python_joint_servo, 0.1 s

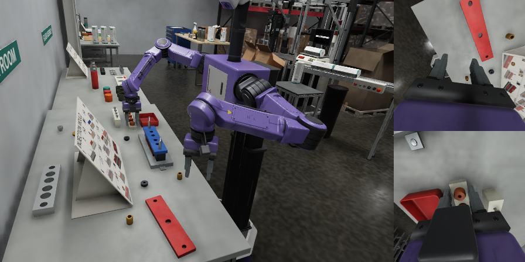R joints 112 50 45 105 -62 -71 -23, 487 -258 33, 0 0 -100, 100 0 0, 43. L joints 150 98 41 112 -47 -128 -56, 401 469 179, 0 0 -100, 88 -48 0, 54. Torso joints 781. Base. Camera 677 1049 635, -37 -82 -44, -93 37 8
right.servo_j([1.959, 0.865, 0.785, 1.826, -1.085, -1.232, -0.405])
right.gripper.move(0.043)
left.servo_j([2.619, 1.713, 0.715, 1.953, -0.819, -2.238, -0.978])
left.gripper.move(0.054)
torso.move(0.781)
base.move(0.000, 0.000, 0.000)

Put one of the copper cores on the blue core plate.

right.servo_j([1.958, 0.864, 0.786, 1.825, -1.084, -1.232, -0.405])
right.gripper.move(0.003)
base.move(0.000, 0.000, -0.001)
